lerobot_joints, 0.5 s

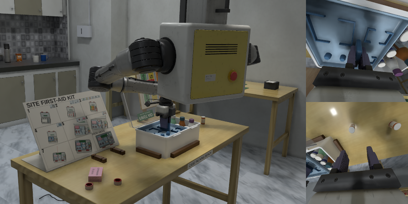R joints 82 62 -101 105 82 -73 34, 483 -353 178, 0 0 -100, 18 -98 0, 50. L joints 70 6 -105 110 65 -81 128, 317 -68 117, 0 0 -100, 33 -94 0, 12. Torso joints 408. Base. Camera -896 827 588, 81 -54 -23, -55 -83 3
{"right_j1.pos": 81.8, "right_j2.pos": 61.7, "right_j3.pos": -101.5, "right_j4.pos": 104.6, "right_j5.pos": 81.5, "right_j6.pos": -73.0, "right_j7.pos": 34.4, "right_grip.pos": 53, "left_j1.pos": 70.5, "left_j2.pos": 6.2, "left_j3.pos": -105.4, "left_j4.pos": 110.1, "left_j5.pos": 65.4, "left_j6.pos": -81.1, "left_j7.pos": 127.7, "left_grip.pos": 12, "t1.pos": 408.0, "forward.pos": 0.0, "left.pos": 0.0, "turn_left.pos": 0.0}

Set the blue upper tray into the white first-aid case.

{"right_j1.pos": 81.8, "right_j2.pos": 61.7, "right_j3.pos": -101.4, "right_j4.pos": 104.6, "right_j5.pos": 81.6, "right_j6.pos": -73.0, "right_j7.pos": 34.4, "right_grip.pos": 53, "left_j1.pos": 69.4, "left_j2.pos": 6.0, "left_j3.pos": -106.1, "left_j4.pos": 109.0, "left_j5.pos": 64.3, "left_j6.pos": -80.4, "left_j7.pos": 127.3, "left_grip.pos": 0, "t1.pos": 408.1, "forward.pos": 0.1, "left.pos": 0.0, "turn_left.pos": 0.0}
